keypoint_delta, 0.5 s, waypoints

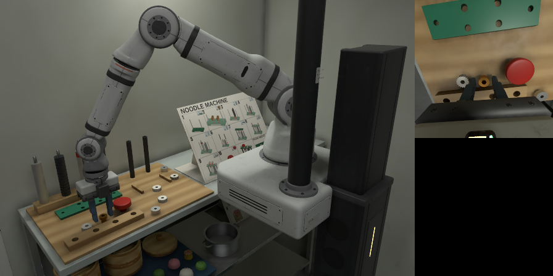R -330 556 864, 0 100 0, 77 0 64, 36. Base. Camera 594, -1 35 94, 100 3 0

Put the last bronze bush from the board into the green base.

R500500500528499523473500477 B500500499
